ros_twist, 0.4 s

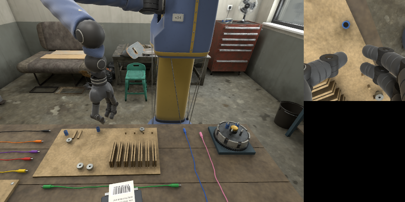R 679 -409 104, 0 -1 -100, -90 43 -1, 21, tips 0 -23 177, 15 21 178, -15 20 178. Base. Camera 1228 -191 579, -82 -1 -57, -2 100 1

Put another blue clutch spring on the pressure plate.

twist: {linear: {x: 0.001, y: -0.096, z: -0.058}, angular: {x: 0.02, y: -0.01, z: -0.22}}
gripper: {position: 0.021}
thumb: {thumb_x: 0.000, thumb_y: 0.000, thumb_z: 0.000}
index: {index_x: 0.000, index_y: 0.000, index_z: 0.000}
middle: {middle_x: 0.000, middle_y: 0.000, middle_z: 0.000}
cmd_vel: {linear: {x: 0.000, y: 0.000}, angular: {z: 0.002}}
